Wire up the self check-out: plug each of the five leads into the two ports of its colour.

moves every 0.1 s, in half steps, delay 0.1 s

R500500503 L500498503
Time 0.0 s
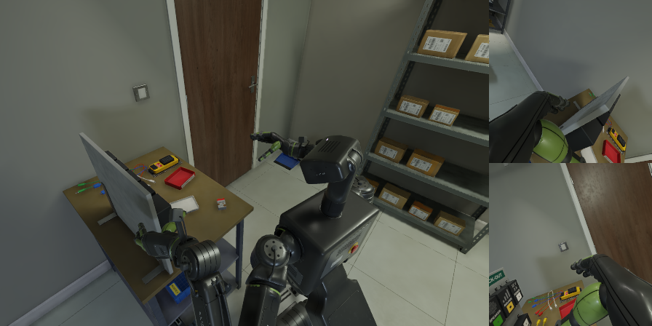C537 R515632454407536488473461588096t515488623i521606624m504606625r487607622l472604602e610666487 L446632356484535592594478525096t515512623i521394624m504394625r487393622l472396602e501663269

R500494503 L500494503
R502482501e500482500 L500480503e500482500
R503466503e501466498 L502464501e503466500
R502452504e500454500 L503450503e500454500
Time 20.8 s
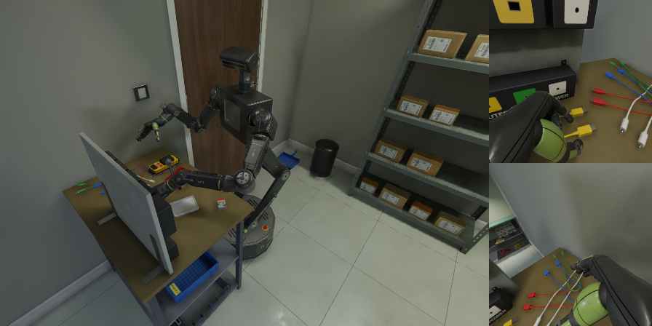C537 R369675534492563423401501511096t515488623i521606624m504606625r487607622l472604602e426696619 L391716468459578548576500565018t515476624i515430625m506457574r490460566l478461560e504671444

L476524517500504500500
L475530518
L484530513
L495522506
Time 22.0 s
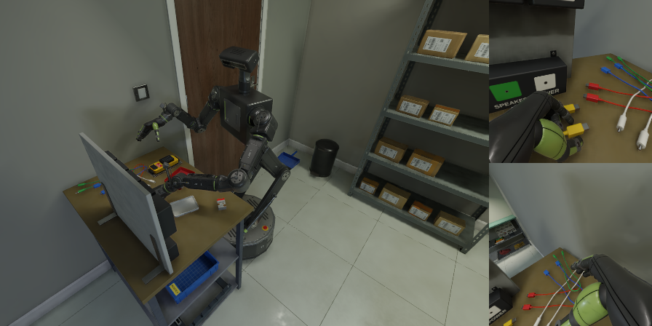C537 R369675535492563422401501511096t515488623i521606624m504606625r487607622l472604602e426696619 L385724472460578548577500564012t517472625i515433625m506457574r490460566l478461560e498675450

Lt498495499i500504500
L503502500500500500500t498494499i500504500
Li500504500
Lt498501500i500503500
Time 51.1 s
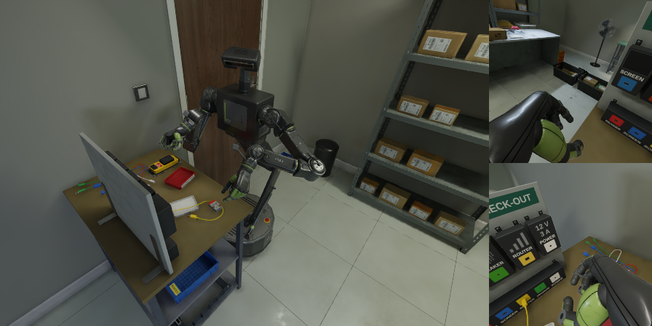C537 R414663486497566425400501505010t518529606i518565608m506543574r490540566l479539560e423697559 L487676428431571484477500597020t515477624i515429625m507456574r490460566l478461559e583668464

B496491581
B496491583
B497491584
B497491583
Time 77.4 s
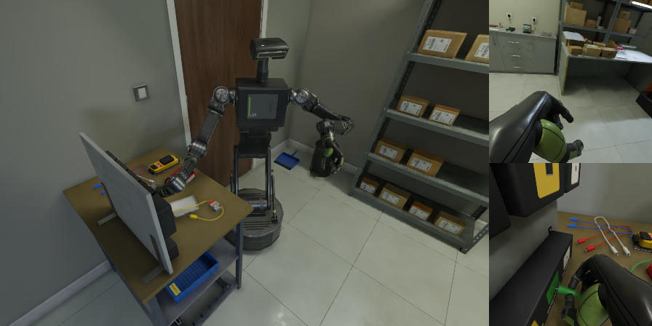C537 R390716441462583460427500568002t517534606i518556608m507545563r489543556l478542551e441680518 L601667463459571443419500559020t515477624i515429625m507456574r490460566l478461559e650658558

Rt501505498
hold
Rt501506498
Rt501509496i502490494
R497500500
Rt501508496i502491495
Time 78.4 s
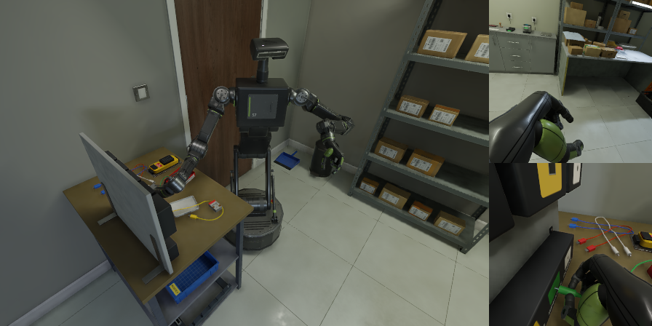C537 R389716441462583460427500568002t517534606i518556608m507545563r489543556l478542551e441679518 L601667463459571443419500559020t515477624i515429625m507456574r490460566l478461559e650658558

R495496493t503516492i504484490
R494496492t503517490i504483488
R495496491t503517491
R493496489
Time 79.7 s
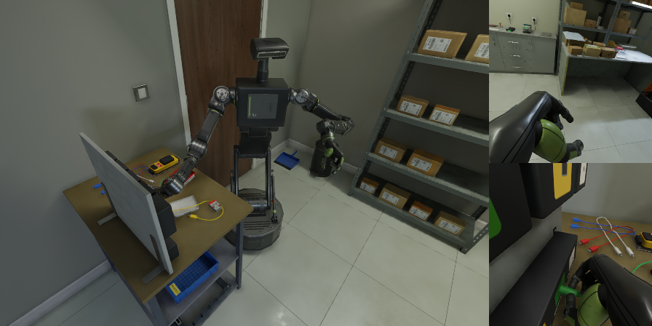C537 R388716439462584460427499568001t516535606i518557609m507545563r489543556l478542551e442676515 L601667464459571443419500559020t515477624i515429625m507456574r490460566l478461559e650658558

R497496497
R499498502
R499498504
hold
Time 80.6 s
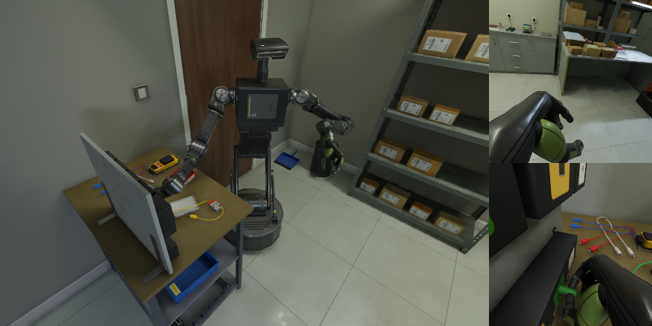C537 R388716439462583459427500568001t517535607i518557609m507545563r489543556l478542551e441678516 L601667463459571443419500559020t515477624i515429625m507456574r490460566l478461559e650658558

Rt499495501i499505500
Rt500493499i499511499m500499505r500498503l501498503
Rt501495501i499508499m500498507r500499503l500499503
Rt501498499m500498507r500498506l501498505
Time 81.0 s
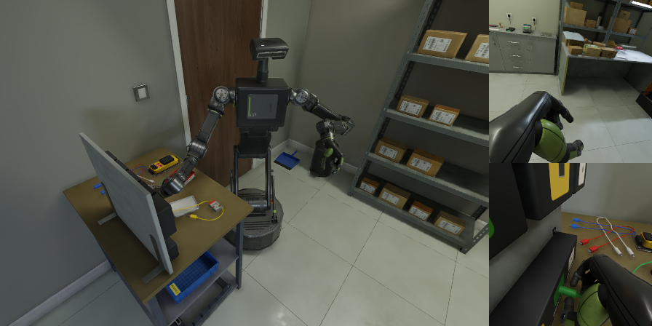C537 R388716439462583460427500568012t516528607i517565608m507545566r490542558l478541553e441678516 L601667463459571443419500559020t515477624i515429625m507456574r490460566l478461559e650658558

Rm500500506r500499503
Ri500499500r500500502l500500503
Rm499500503r500500502l500500502
hold
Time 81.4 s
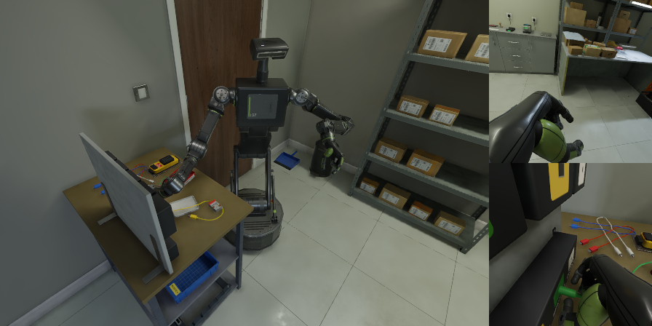C537 R388716439462583460427500568013t517527606i517567608m507544573r490541562l478540557e441678516 L601667463459571443419500559020t515477624i515429625m507456574r490460566l478461559e650658558

R500496503r500500502l501500501
R505490507r500500502l501500501
R508480512
R516464518e489508517
R519452521r500499501l500499501
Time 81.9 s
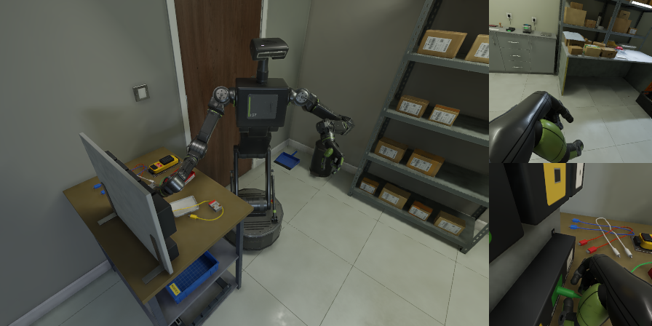C537 R389715440462583459426500568013t517527606i517566608m506543574r490541564l478540559e441679517 L601667463459571443419500559020t515477624i515429625m507456574r490460566l478461559e650658558

R516460521
R510472516
R506486508
hold
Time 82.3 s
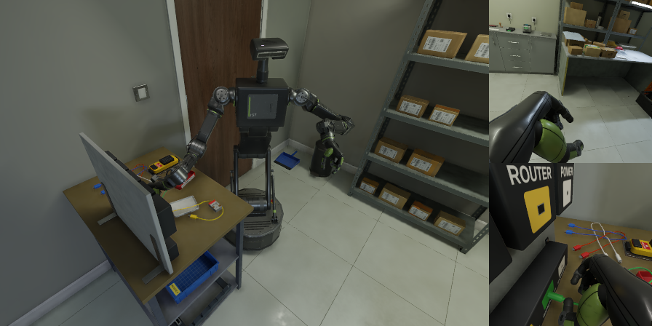C537 R392707444462583459426500568013t517527606i517566608m506543574r490540566l478539560e439680521 L601667463459571443419500559020t515477624i515429625m507456574r490460566l478461559e650658558

hold
hold
hold
Rt501498504i499504506
Rt501487514i498516515
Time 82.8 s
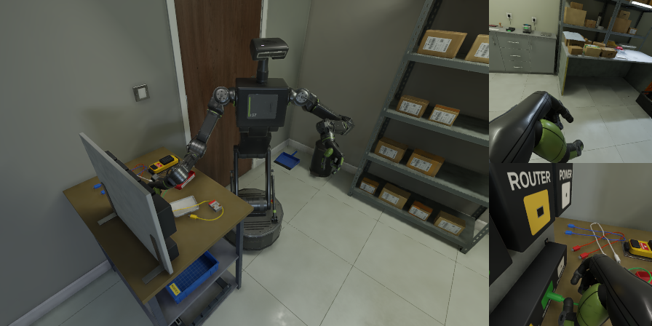C537 R393706444462583460427500568013t517527606i517567608m506543574r490540566l478539560e439680521 L601667463459571443419500559020t515477624i515429625m507456574r490460566l478461559e650658558

Rt501475518i497530516
Rt499467512i499532508
Rt500474504
Rt498486499i501509498
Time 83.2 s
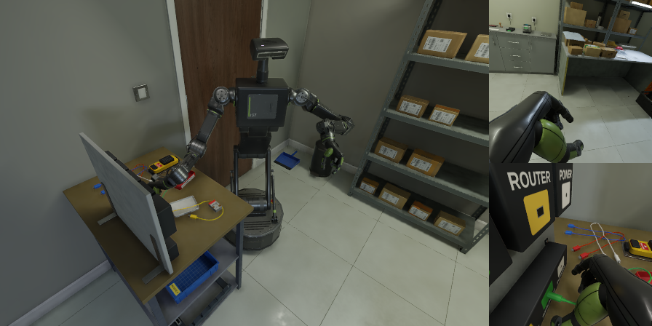C537 R393706444462583460426500568059t517498625i514601625m506543574r490540566l478539560e439680521 L601667463459571443419500559020t515477624i515429625m507456574r490460566l478461559e650658558

Rt498494498
Rt498498499
hold
hold
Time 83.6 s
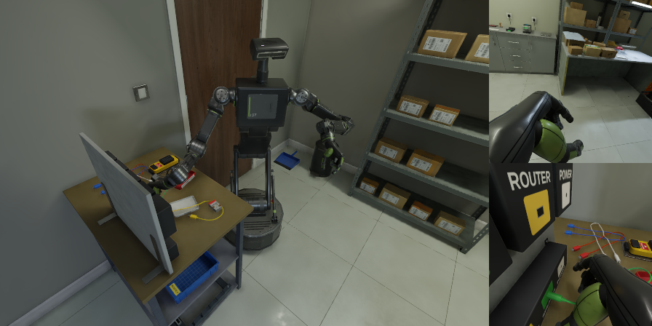C537 R393706444462583460426500568071t516489623i515606623m506543574r490540566l478539560e439680521 L601667463459571443419500559020t515477624i515429625m507456574r490460566l478461559e650658558

hold
R498492509498496499500t500510502i500490502
R498484519498490499500t500517502i500481502
R496472533499480502500t500516501
R495462545499470502500t500511500i500488500
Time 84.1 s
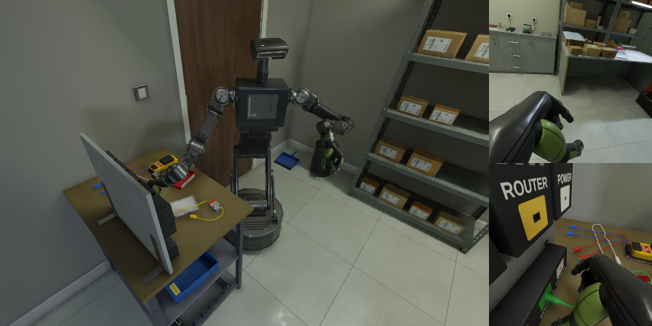C537 R392704446465583457423500564052t515500625i515591626m506543574r490540566l478539560e438681524 L601667463459571443419500559020t515477624i515429625m507456574r490460566l478461559e650658558

R493456553499464502500t500510500i500488500
R493454556499462502500t500514500i500488500
R494454555497462500500i500488500
R495454553497462500500t500510500i500488500e453492583
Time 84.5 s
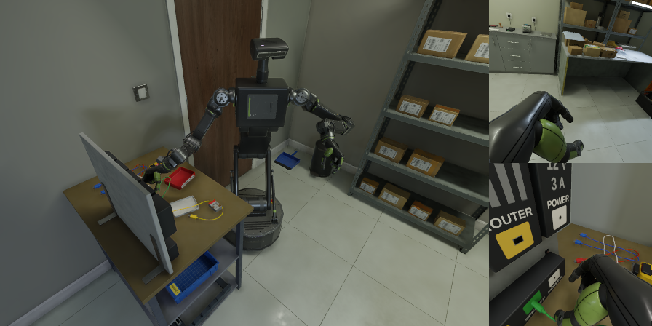C537 R392695457476582448409500541030t515515625i515577625m506543574r490540566l478539560e429685540 L601667464459571443419500559020t515477624i515429625m507456574r490460566l478461559e650658558

R495454553499462502500t500509500i500495500
R495456553500464500500t500508500i500494500
R494458552498464499500t500505498i500491498l501501499
R491462549497462500500t500503500i500497500l501500500
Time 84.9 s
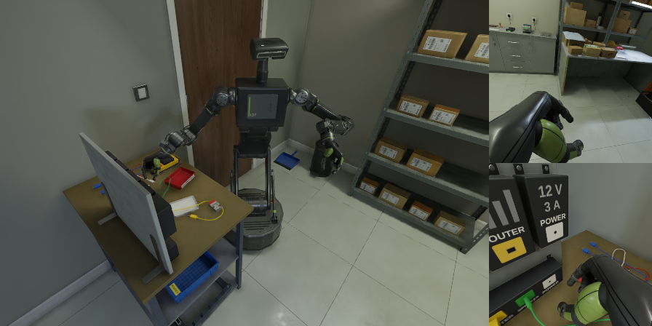C537 R391686468492582443401500515015t515525625i515568626m506543574r490540566l478539560e420683558 L601667463459571443419500559020t515477624i515429625m507456574r490460566l478461559e650658558

R488470547497462500500t500510498i501491498m500500499r500500499l501500499
R486476545500464500500t500500501i500503501m500500501r500500501l500500501e490484572
R484482541500464500500l500501500e494484567
R480486538497462500500i499505501r500500501l500500501e499486561
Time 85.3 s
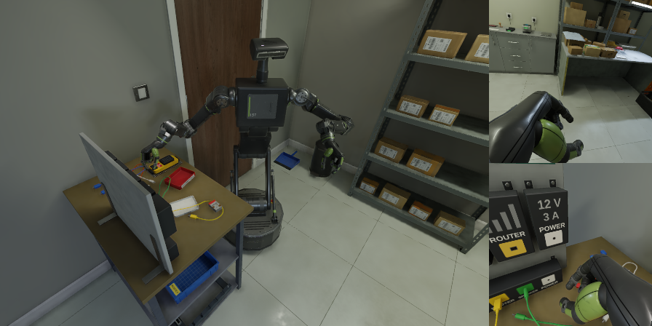C537 R389680478508581442401500487008t515530624i516563625m506543574r490540566l479539560e417680574 L601667463459571443419500559020t515477624i515429625m507456574r490460566l478461559e650658558

R477494535498462499500
R476500532498462499500
R476506529498462499500l500500499
R473512527498462499500
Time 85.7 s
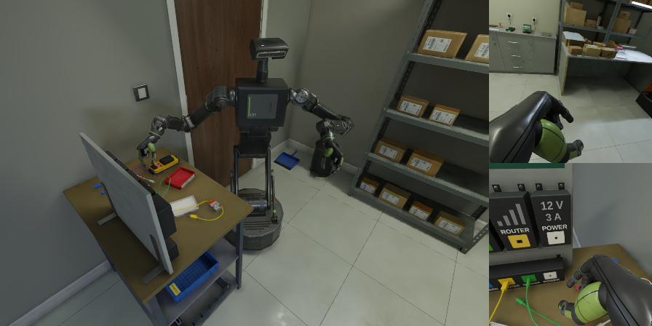C537 R385679485524580446409500460013t515527625i515566626m506543575r490540566l478539560e417677585 L601667464459571443419500559020t515477624i515429625m507456574r490460566l478461559e650658558

R471516523497464500500
R468520520497464500500
R466526519498462499500l501500500
R465532515498462499500
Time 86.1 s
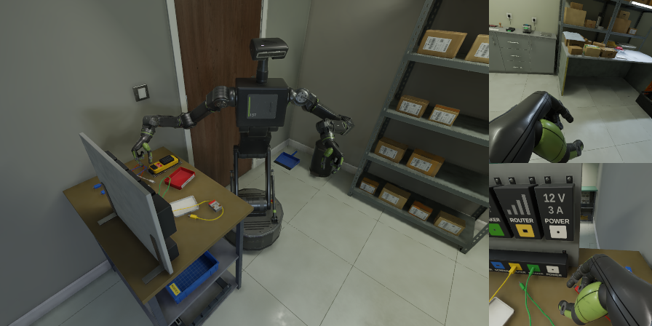C537 R378683490539579453423500436013t515527625i515566626m506543575r490540566l478539559e415673589 L601667464459571443419500559020t515477624i515429625m507456574r490460566l478461559e650658558

R464534512498462499500
R464536512500462500500
R466536513500462500500
R466540513500462500500
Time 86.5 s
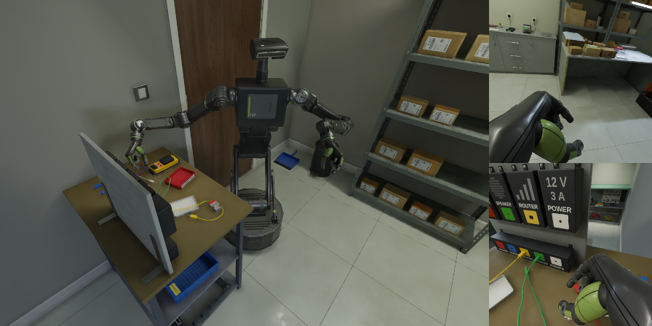C537 R371691493551578465444500417013t515527625i515566626m506543575r490540566l479539559e410670585 L600667464459571443419500559020t515477624i515429625m507456574r490460566l478461559e650658558

R466550513498462499500
R467564512500464500500
R474574510500474500500
R485578509500484500500
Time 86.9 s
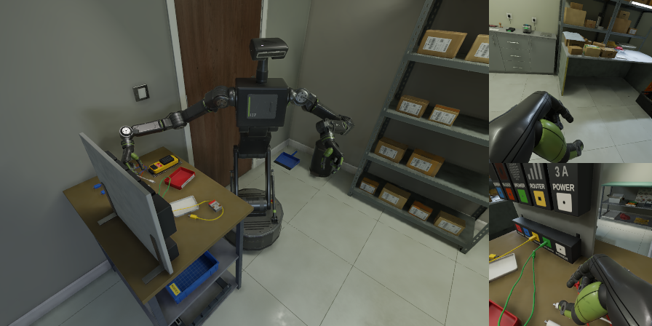C537 R364703496560577480468500405013t515527625i515566626m506543575r490540566l479539559e404664572 L600667464459571443419500559020t515477624i515429625m507456574r490460566l478461559e650658558

R495562506
R499536504
R502516504
hold
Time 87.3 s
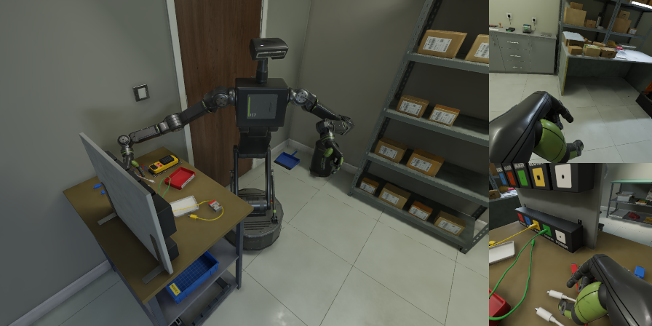C537 R362714497561577482472500404013t515527625i515566626m506543575r490540566l479539559e403663561 L600667463459571443419500559020t515477624i515429625m507456574r490460566l478461559e650658558

R502500501
hold
hold
R505500497
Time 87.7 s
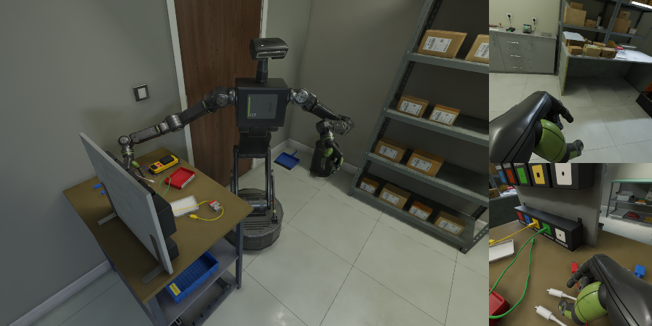C537 R362715497561577482472500404013t515527625i515566626m506543575r490540566l479539559e403663561 L600667463459571443419500559020t515477624i515429625m507456574r490460566l478461559e650658558

R512506492500500503500
R523516485
R526522480
R524528483500502500500
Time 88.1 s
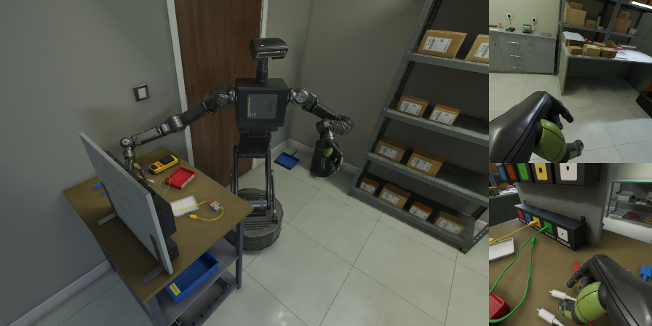C537 R365718495560578483472500404013t515527625i515566626m506543575r490540566l479539559e404665562 L600667464459571443419500559020t515477624i515429625m507456574r490460566l478461559e650658558

R516528490
R509524495
R504514498
R503506503
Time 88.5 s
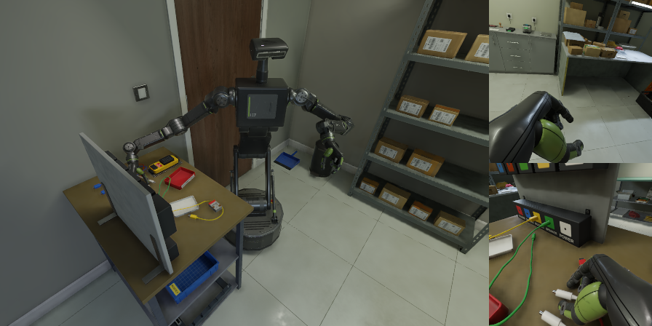C537 R368723492560578482471500404013t516527625i515566625m506543575r490540566l479539559e406668561 L600667463459571443419500559020t515477624i515429625m507456574r490460566l478461559e650658558

Rt498501499
R503506503t498506500i500495500
hold
R503506503502500501500i500494500
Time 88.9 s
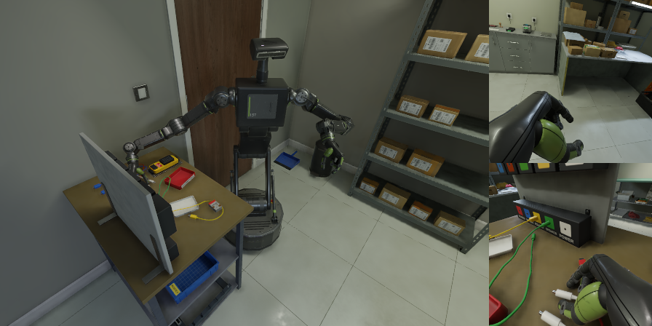C537 R368723492560578481471499404011t517529625i515565626m506543575r490540566l479539559e406668560 L601667464459571443419500559020t515477624i515429625m507456574r490460566l478461559e650658558

Rt498506499i500493499
Rt498507499i500494499
Ri501494500
Rt498503500
